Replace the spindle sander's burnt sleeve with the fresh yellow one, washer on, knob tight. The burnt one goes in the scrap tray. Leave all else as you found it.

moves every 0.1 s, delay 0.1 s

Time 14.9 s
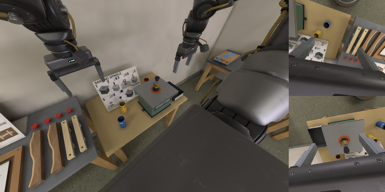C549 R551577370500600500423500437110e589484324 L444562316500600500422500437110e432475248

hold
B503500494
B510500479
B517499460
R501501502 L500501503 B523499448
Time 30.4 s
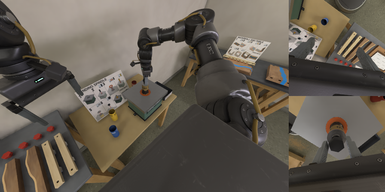C549 R500616388500600500505500600046e553528366 L435561293500600500456500410110e414469232

R500500500500555500500
R500501500500555500500e499499500
R500501500500555500500
R499499500500556500500e499499500
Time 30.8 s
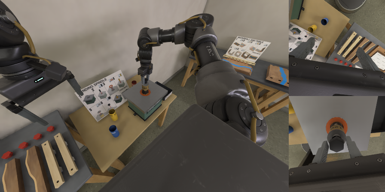C549 R500617388500600500582500558046e554529366 L435561293500600500456500410110e414469232

R500500499500556500500e499499500
R500500500500556500500e500496499
R500500500500555500500
R500500500500556500500e499504501
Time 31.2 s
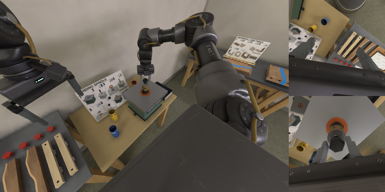C549 R500616388500600500598500482046e554529366 L435561293500600500456500410110e414469232

R500500499500557500500e499499500
R500500499500556500500
R500500499500556500500e501501500
R500500500500556500500e498499500
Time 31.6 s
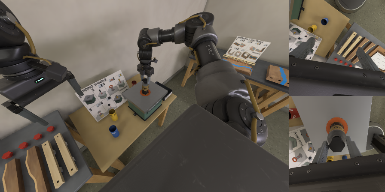C549 R500617388500600500563500422046e554530366 L435562293500600500456500410110e414470232

R500499500500556500500e497498500
R500500500500556500500
R500501500500556500500e500500500
R500500500500556500500e499496499
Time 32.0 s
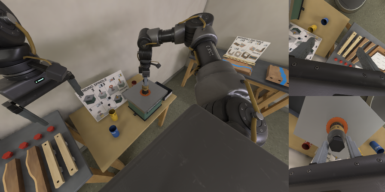C549 R500617388500600500487500401046e554530366 L435562293500600500456500410110e414470232

R500499500500556500500
R500500499500547500500
R500500499500527500500
R500500500
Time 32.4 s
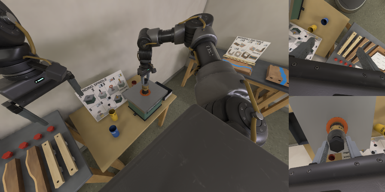C549 R500617388500600500425500434046e554530366 L435561293500600500456500410110e414469232

hold
hold
R500500499500500500469
hold
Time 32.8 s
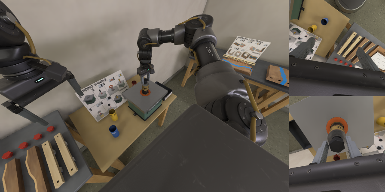C549 R500617388500600500423500436046e554531366 L435561293500600500456500410110e414469232

hold
R500499500
hold
hold
R500499500500491500500
